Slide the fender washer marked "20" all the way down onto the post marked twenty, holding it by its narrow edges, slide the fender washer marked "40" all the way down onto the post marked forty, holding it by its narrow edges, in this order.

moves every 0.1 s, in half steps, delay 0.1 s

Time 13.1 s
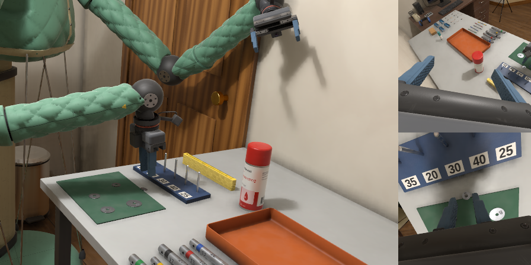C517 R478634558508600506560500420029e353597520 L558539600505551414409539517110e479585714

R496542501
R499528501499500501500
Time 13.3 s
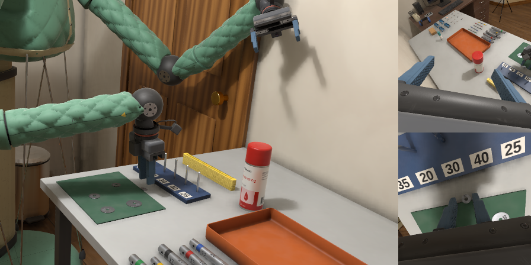C517 R478638558507600506559501420029e353598520 L558539600505551414409539517110e478585714

R499512501
R499502501
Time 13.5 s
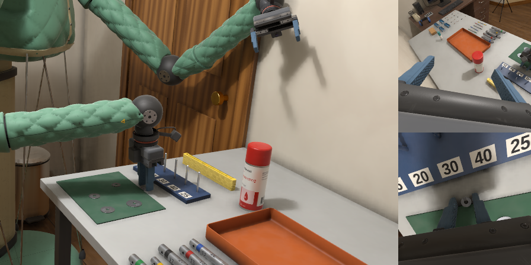C517 R478641558507600506560501420029e353598521 L558539600505551414409539517110e478585714

hold
hold
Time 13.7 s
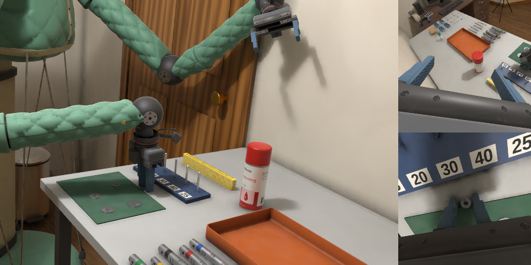C517 R478641558507600505560500420029e353598521 L558539600505551414409539517110e478585714

hold
R499496501499500499497
R500498500
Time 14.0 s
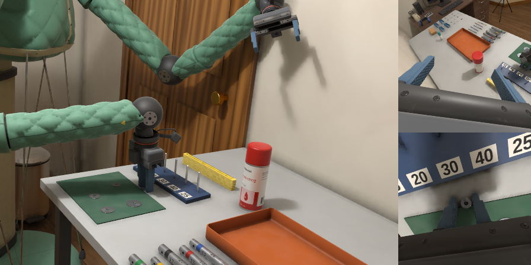C517 R478641558507600505560500420029e353598521 L558539600505551414409539517110e478585714

R501498501500500500500
R500498503500500500497
